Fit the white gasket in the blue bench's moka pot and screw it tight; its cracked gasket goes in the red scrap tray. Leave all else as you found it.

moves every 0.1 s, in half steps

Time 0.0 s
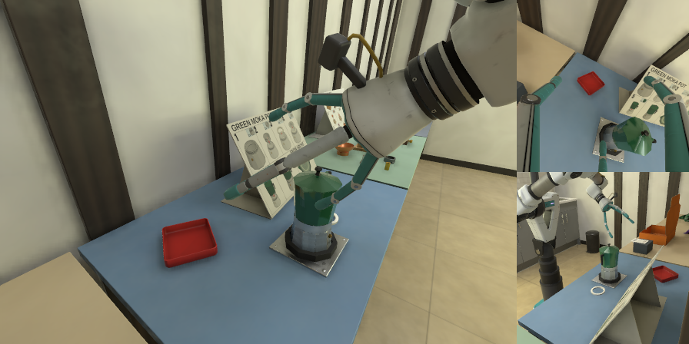C525 R510537333443562555568497573175t500404700i583548700m417548700e574457372

R501498498
R502498505496506501500t500506500i495497500m505497500
R507498517487514500500t500512500i490494500m510494500
R515498535474528502500t500512500i490494500m510494500
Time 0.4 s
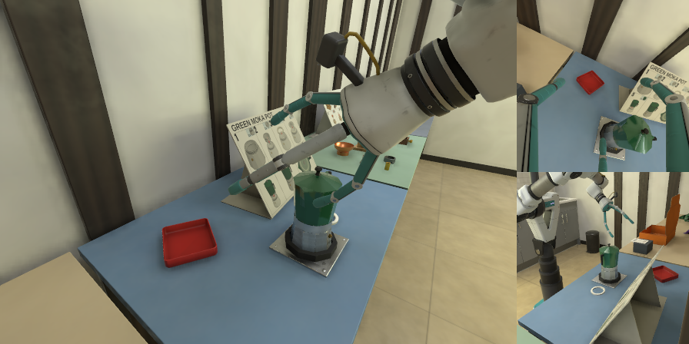C525 R510537334445563555570499572166t500411700i577545700m423545700e574457373

R521498554461544503500t500511500i491495500m509495500
R532498573446564509500t500511500i490495500m510495500
R539500583437582512500t500511500i491495500m509495500
R547502590431596516500t500509500i491495500m509495500
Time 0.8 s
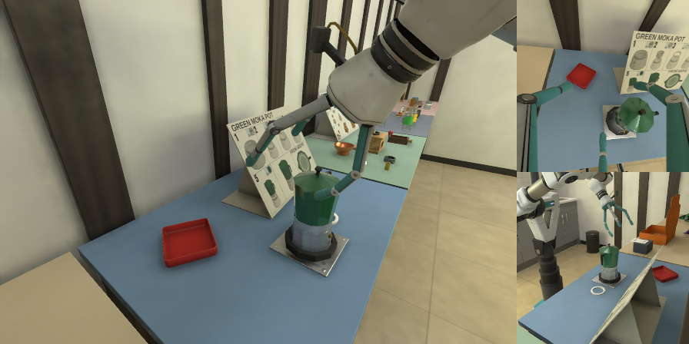C525 R515538344458575551587518545136t500426700i565537700m435537700e577461387

R551506592430606518500t500508501i490494501m510494501
R552508588432616519500t500501500i500499500m501499500
R551510584432624519500t500504500i496497500m504497500e563550611
R546514573435632516500t500514500i483490500m517490500
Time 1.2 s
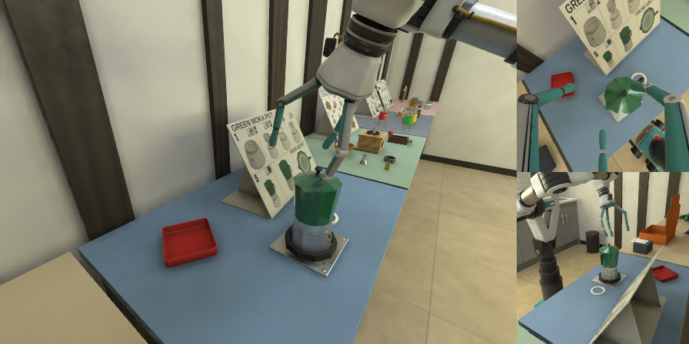C525 R526541360480591536589532468119t500434700i557533700m443533700e586469406

R543518566438636512500t500499500i500501500m500500499
R537520553444638508500i506504499m494504499
R528524542449636506500t500491499
R521524526457624502500
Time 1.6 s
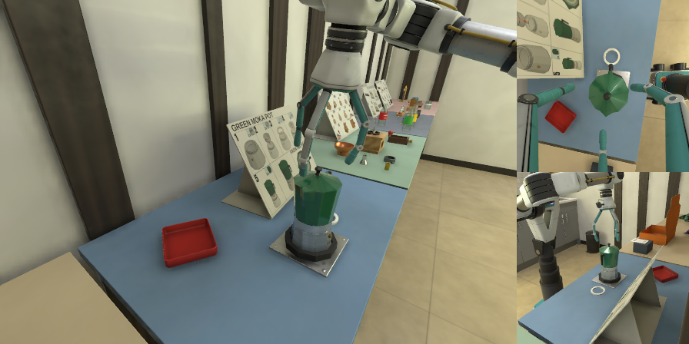C525 R533545367494599515539516409123t500432700i559534699m442534699e596477420

R514524515465610498500
R508520507474584495500e526528528
R504514501482560496500
R501508498491534497500
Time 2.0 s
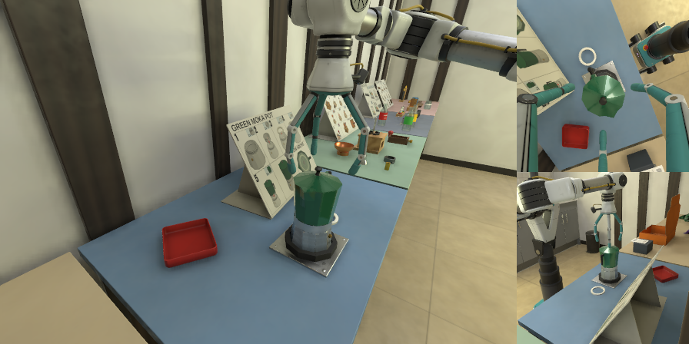C525 R534548368500600502494502400124t500432699i559534699m441534699e600482425

hold
R499500497498506499500
hold
hold
hold
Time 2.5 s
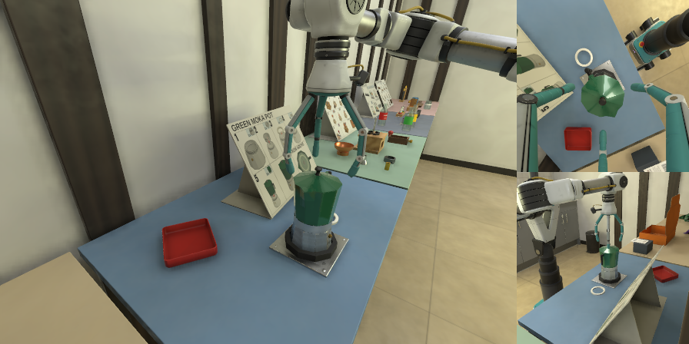C525 R534549368500600500489500401124t500432699i559534699m441534699e601483426

hold
R502496494
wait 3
R501500496
R501516496
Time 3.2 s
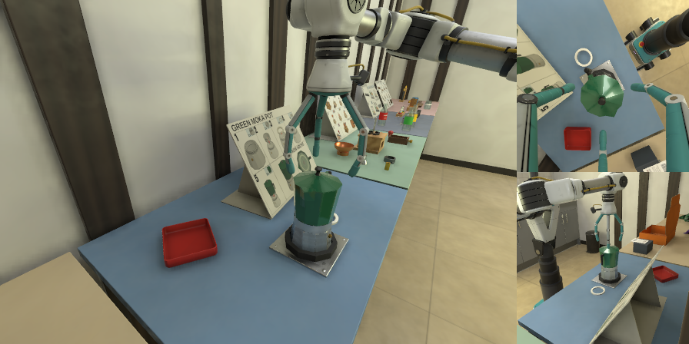C525 R534548367500600500490500401124t500432699i559534699m441534699e601483425

R503538499
R503564499
R502580501
R501576498
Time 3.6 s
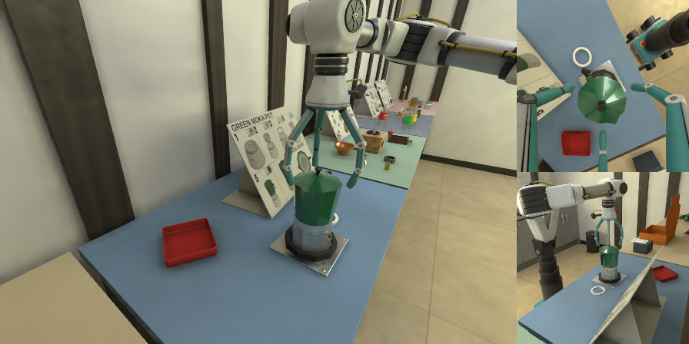C525 R534557368500600500490500401124t500432699i559534699m441534699e600487426

R501562498
R501538496
hold
hold
